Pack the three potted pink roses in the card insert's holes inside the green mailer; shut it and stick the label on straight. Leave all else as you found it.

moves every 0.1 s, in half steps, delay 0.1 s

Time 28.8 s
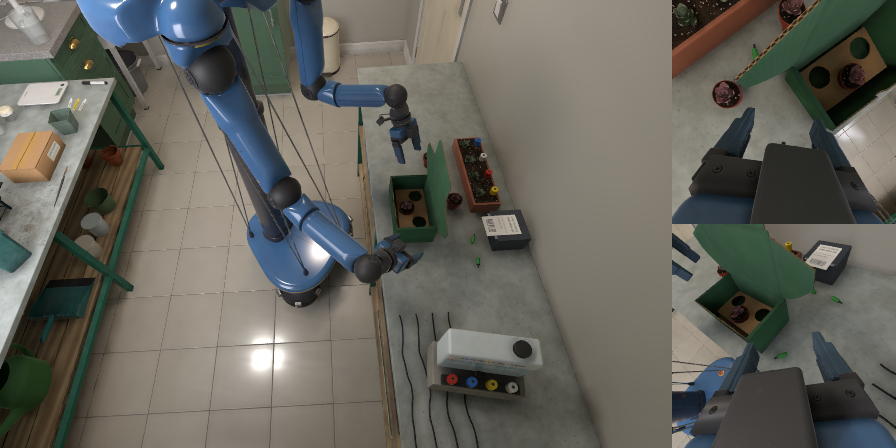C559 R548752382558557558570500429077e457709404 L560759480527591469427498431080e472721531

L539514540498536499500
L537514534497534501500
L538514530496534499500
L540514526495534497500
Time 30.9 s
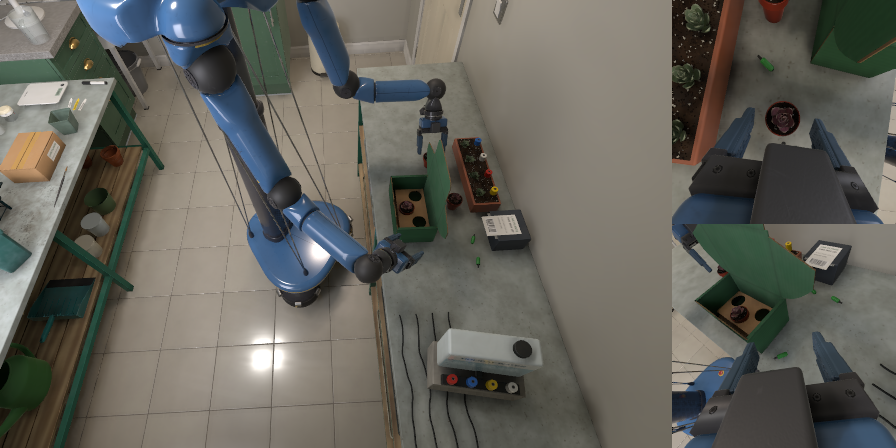C559 R548752382558557558570500429077e457709404 L583775494503586450400500495080e502717528

L500522488
L500514493
L499506497
L498504499
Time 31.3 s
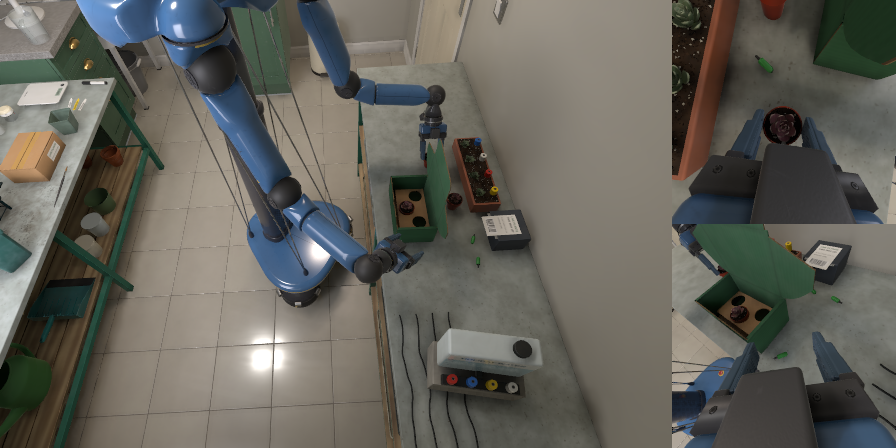C559 R548752382558557558570500429077e457709404 L583779492503586450400500495056e503717527

hold
hold
L498488499
L498474499502498501500
L500468500502488501500
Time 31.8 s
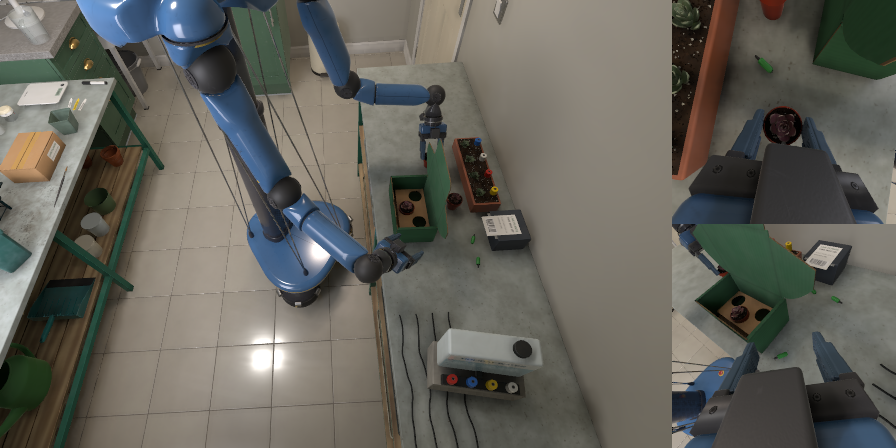C559 R548752382558557558570500429077e457709404 L583778492503586450400500495055e503717527

L499472502503476502500
L493478503505468503500
L487486501505464503500
L477490502505462503500
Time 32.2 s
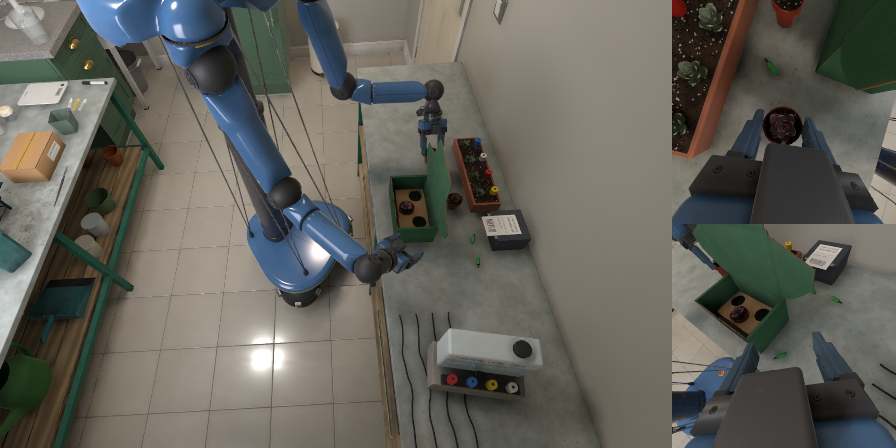C559 R548752382558557558570500429077e457709404 L583772492509588453402499479055e498718527

L470492502505462503500
L462492499505464503500
L457490496505464503500
L453486491505464503500
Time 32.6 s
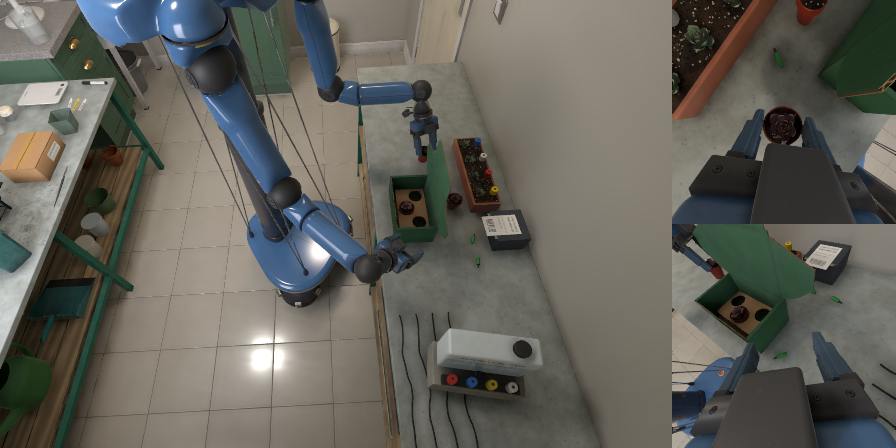C559 R548752382558557558570500429077e457709404 L577770493519590461413498451055e486720528

L457480486504464501500
L462472478503462499500
L466466468501462498500
L471460457501464498500
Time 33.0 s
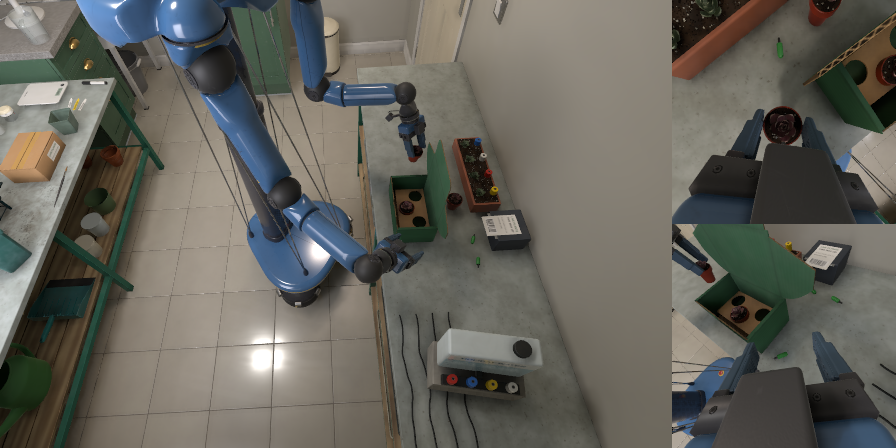C559 R548752382558557558570500429077e457709404 L567765489529591471430499428055e474721530

L478454445499464497500
L484452432498462496500
L491450422499462494500
L496456418499462494500
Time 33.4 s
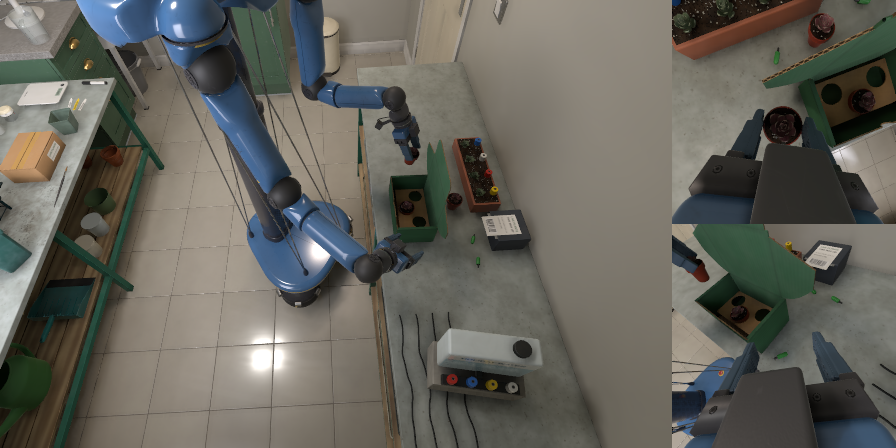C559 R548752382558557558570500429077e457709404 L562756477538591481453501412055e474721531

L499468418496462495500
L505484422496464495500
L511498428497466493500
L511510443496468495500
